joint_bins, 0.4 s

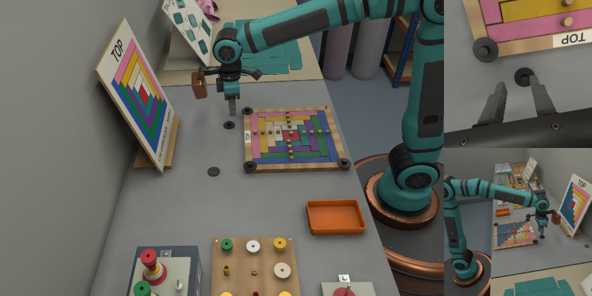R joints 6 4 105 0 71 -11, 680 -65 63, 0 0 -100, -8 100 0, 35. Camera 638 907 767, 7 -74 -67, -100 -3 -6

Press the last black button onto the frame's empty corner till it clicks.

127 130 130 128 125 129 81
